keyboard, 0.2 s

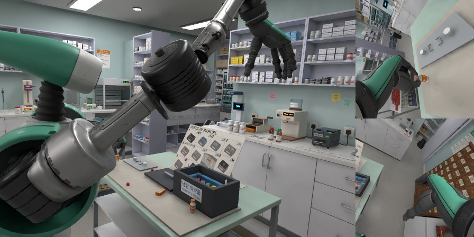R 237 -33 670, 0 100 0, 93 0 38, 96, tips 15 -12 123, 21 106 124, 4 106 125, -13 107 122, -28 104 102. L -345 437 1418, -25 94 23, -60 3 -80, 5, tips 15 -31 124, 16 -58 125, 6 -43 71, -10 -40 63, -21 -39 57. Base. Camera 523, 1 15 99, 100 -4 0

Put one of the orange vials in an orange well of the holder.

L> d37 r20 s33 k1 q3 x5 middle 0 0 -1 little 0 0 -2
